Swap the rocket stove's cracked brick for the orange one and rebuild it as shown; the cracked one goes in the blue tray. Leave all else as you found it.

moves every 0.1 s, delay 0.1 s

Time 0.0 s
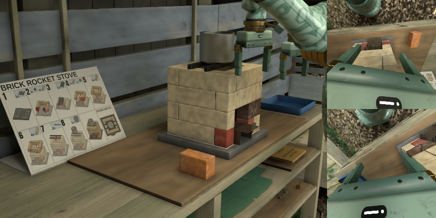C515 R620569618500600500416500446110e677511663 L569554564500600500416500445110e554487494

hold
R501497499 L500497499
R501492499e502485496 L501492499e502491499
R501485499e504472493 L501485499e503482499
R501478499e505468492 L501478499e504477499
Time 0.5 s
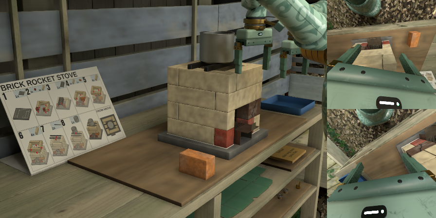C515 R620566618500600500416500446110e677508662 L569552564500600500416500445110e554486494

R501475499e505470493 L501475499e505477498
R500479500e504474494 L501479500e504478499
R500482500e503478494 L500482500e502479499
R500481500e503477495 L500481500e502479499
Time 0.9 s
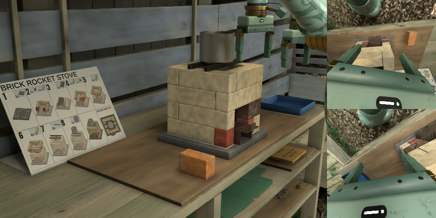C515 R620557618500600500416500446110e679495659 L569542563500600500416500445110e556476493

R500481500e503478495 L501482500e502479499
R500483500e503480495 L501483500e502480500
R500484500e502480496 L500483500e501480499
R500482500e503478495 L500481500e502479499
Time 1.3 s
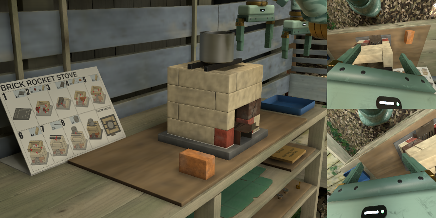C515 R620549618500600500416500446110e680485656 L569534563500600500416500445110e557467493

R501481500e503478495 L500482500e502479500
R501482500e503479496 L500482500e502479500
R500482500e502479496 L500482500e501479500
R500483500e501479496 L500483500e501478501
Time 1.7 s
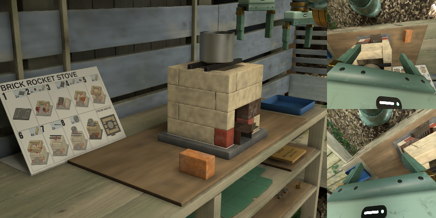C515 R620541618499600500416500446110e682476654 L569526564500600500416500445110e558457493

R500487500e501481496 L500487500e500479502
Re500488498 L500493500e499488502
Le500497501
hold
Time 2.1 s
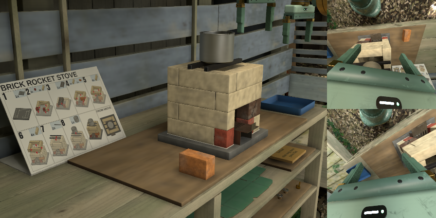C515 R620537618500600500416500446110e682468653 L569522564500600500416500445110e558449494

R500498500
hold
R501499500500500500460 L501499500500500500460
R505499503500503500460 L501494500500500500460
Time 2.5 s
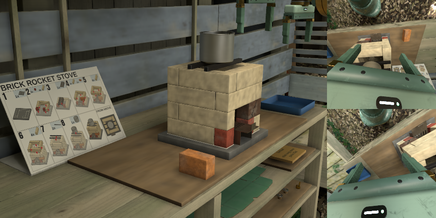C515 R620537618500600500416500446110e682468653 L569522564500600500416500445105e558449494

R512499507500507500460 L500486500500500500460
R520499512500512500472 L501478500
R526500516500516500500 L501472500
R529500518500518500500 L501472500
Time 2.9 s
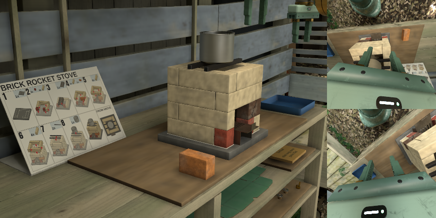C515 R626537622499600500409499458047e687468655 L569515564500600500416501445050e560448493

R530500518500519500500 L500478500
R529500518500519499500 L500487500
R529500518500518499500
R530500519500518499500
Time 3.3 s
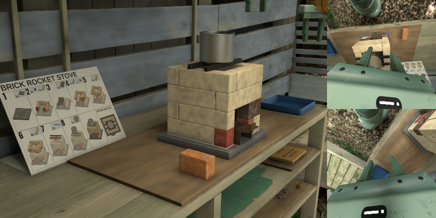C515 R640537629499600500401499485047e702469660 L569507564500600500416501445050e563445492

R530500519501518500500
R530500518501518500500
R530501518500519499500
R529501518500519499500
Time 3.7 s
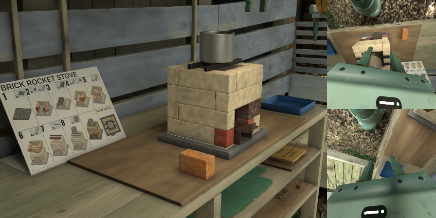C515 R653537637499600500401499513047e718471662 L569507564500600500416501445050e563445492

R529501518500518499500
R530502518500518500500
R529502518500518500500
R529501519500518499500
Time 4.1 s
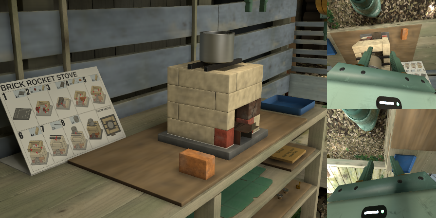C515 R666538645499600500409499541047e735474661 L569507564501600500416501445050e563445492

R529501519500519499500
R529501519501519499500
R529502518501518499500
R529502518501518500500
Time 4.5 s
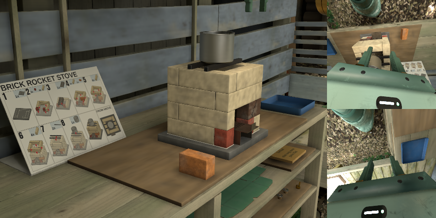C515 R679539653500600500424500565047e750478656 L569507564500600500416501445050e563445492

R529502518500518500500
R525501515500516499500
R519501512501512499500
R511500508501507499500
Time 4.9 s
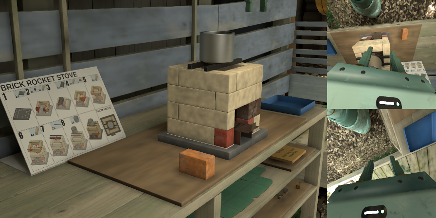C515 R691540660499600500442500582047e762484650 L569507564500600500416501445050e563445492

hold
hold
hold
hold
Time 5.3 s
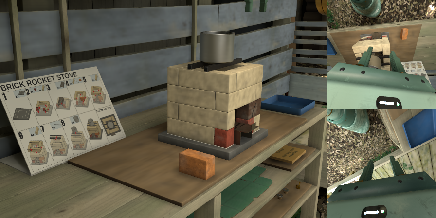C515 R693540661500600500446500584047e764485649 L569507564500600500416500445050e563445492

B501501502
B505508511
B511519525
B516530539
B520539550
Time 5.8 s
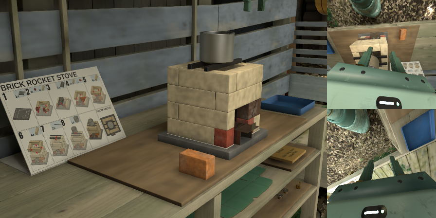C515 R686540662499600500443499582047e755485652 L565506560500600500419500442050e561445488

B523544557
B524546560
B523543556
B520536547
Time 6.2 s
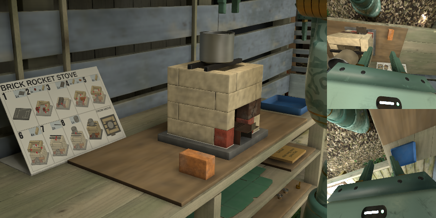C515 R644540660500600500430500571047e716485662 L542507539500600500429500429050e551445467

B515527536
B509516521
hold
hold
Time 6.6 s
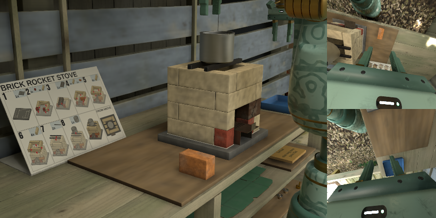C515 R617540654501600501422500563047e689485665 L529507523501600501437501422050e547445453

hold
hold
hold
hold
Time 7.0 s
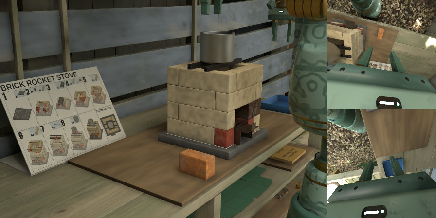C515 R618540655500600500422500563047e689485665 L530507524500600500438500422050e547445453

hold
hold
L500500499500499500500
L498500497501497500500
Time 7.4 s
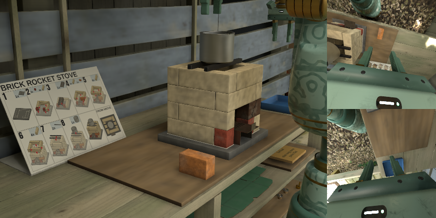C515 R618540655500600500422500563047e689485665 L530507524500600500437500422050e547445453

L497499495502494500500
L496498493504491499500
L495498491505487499500
L494499490505484498500
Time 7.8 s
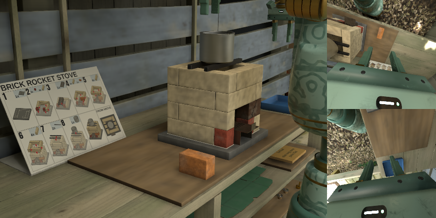C515 R618540655500600500422500563047e689485665 L529507522501600504444504417050e548448450

L493500489506482497500
L493501489507481496500e501526480
L494503490508480494500e499531480
L495506492508479492500e498533482
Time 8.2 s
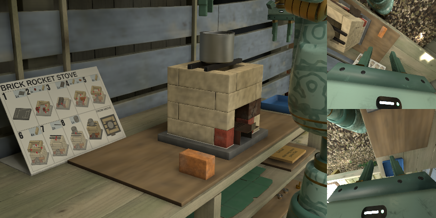C515 R618540655500600500422500563047e689485665 L526507517503599514469514406050e549457442

L496508495507479491500e495535485
L497509499507479490500e491538489
L498509504506480489500e487539493
L500510510505483488500e483538499
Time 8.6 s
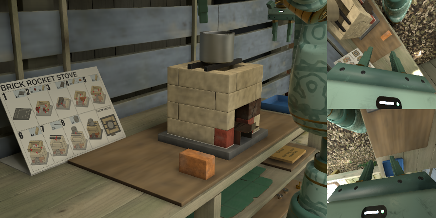C515 R618540655500600500422500563047e689485665 L524510515510595528503528404050e547473435

L501510515504485487500e478536507
L502509519502486487500e475533512
L504507523499488488500e473528518
L506505525497490490500e471522523
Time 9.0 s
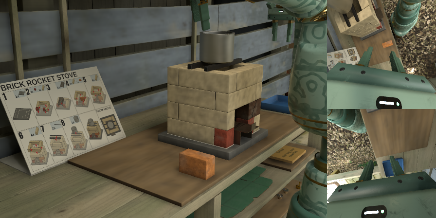C515 R618540655500600500422500563047e689485665 L524514521521590537532530410050e538488437

L507504526495491492500
L507501526493491494500e470512532
L508499525491491496500e474496531
L508498523489492498500e478481529
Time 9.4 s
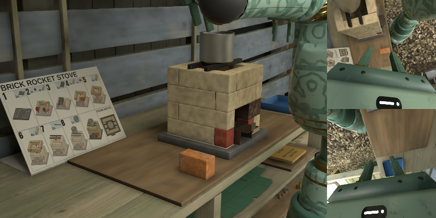C515 R618540655500600500422500563047e689484665 L527516532528590534548517414050e525497450

Re500499499 L506497520488492501500e482479529
L505496517489491504500e486479528
Re500503500 L504495514489490505500e488477526
L502494511489490506500e492475523
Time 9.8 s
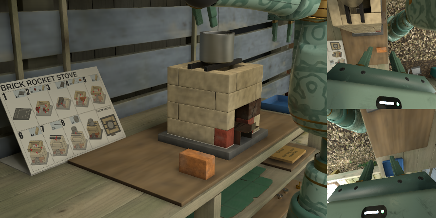C515 R618540655500600500422500563047e689484665 L530515542523595520559503420050e517489463

L501495508490491507500e495476522
L499495506491491508500e497479517
L498495504493492508500e500479515
L498495502494493507500e501481512
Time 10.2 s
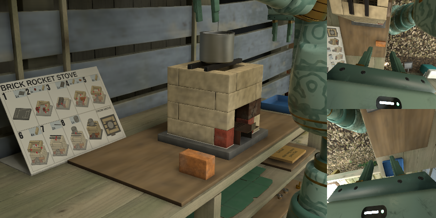C515 R618540655500600500422500563047e689485665 L530513546510599507571498429050e514478473

L499496501495494506500e501485509
L499497501497495504500e502488506
L499498500498497503500
hold
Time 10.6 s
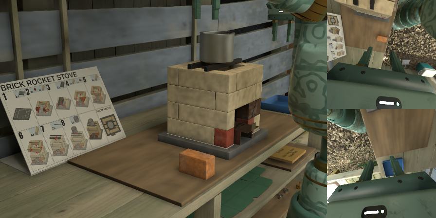C515 R618540655500600500422500563047e689485665 L530511547501600501577499436050e515471477

L500499500500500500500
L501499500
hold
hold
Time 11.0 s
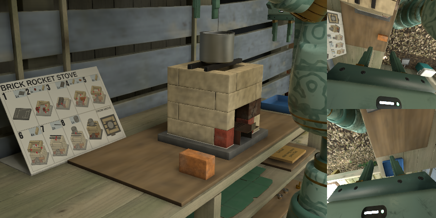C515 R618540655500600500422500563047e689485665 L529511547500600500578500437050e515470477

hold
hold
L500500499
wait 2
L506501511
L513504523
L519506536
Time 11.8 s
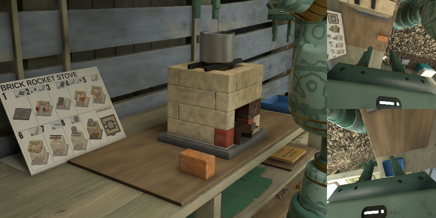C515 R618540655500600501422500563047e689485665 L530511548500600500578500437050e515470479

L523507544
L525508548
L526508548
L526508548
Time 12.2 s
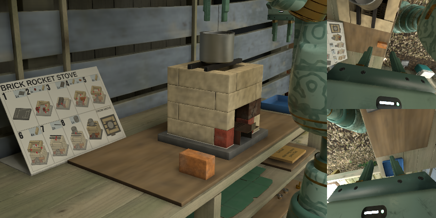C515 R618540655500600500422500563047e689485665 L540514566500600499578500437050e513468500

L526508548
L526508548
L525508548
L522509541
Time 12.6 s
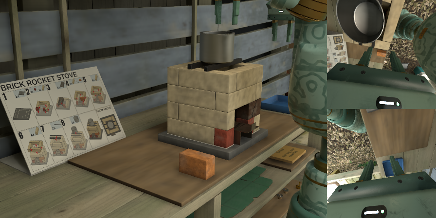C515 R618540655500600501422500563047e689485665 L552518587500600499578499437050e518469524

L518508533
L510505519
L503502507
L500500501
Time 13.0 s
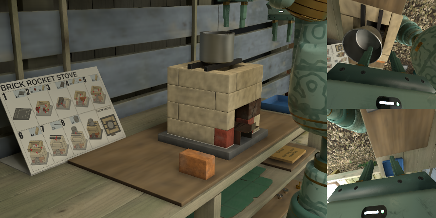C515 R618540655500600500422500563047e689485665 L560521601500600499578499437050e524470538

L500500500
hold
hold
L498507496
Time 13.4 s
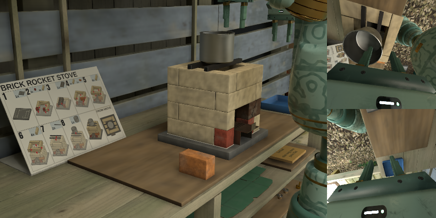C515 R618540655500600500422500563047e689485665 L560522601500600500578500437050e524470539

L496515491
L495524489
L495529490
L497527493
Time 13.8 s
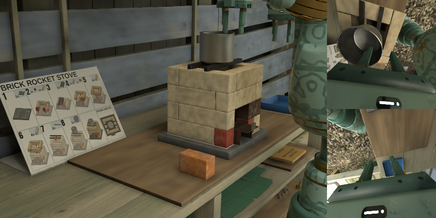C515 R618540655500600500422500563047e689485665 L558528599500600500578500437050e522474536

L498521496
L500511499
hold
L500500499
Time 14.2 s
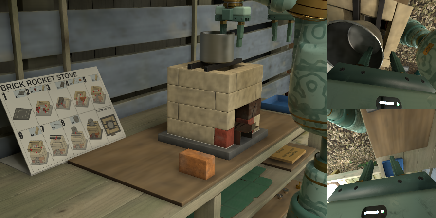C515 R618540655500600500422500563047e689485665 L557537597500600500578500437050e520479535

L500500499500500500460
L500500499500500500460
L501499500500500500461
hold
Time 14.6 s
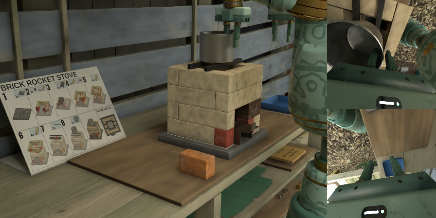C515 R618540655500600500422500563047e689485665 L557538597500600500578500437010e519480535

R499500499 L500498500
R494500494 L500490499
R488501488 L498482498
R481501481 L488482493
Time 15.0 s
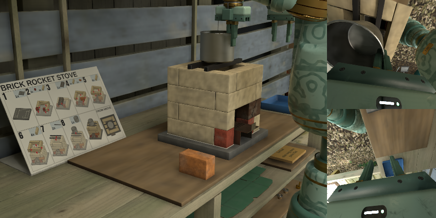C515 R617540654500600500422500563047e688484665 L557536597500600499578500437002e520479535

R474502475 L476486487
R470502472 L464492480
R469502471 L456496475
R469502471 L454498474
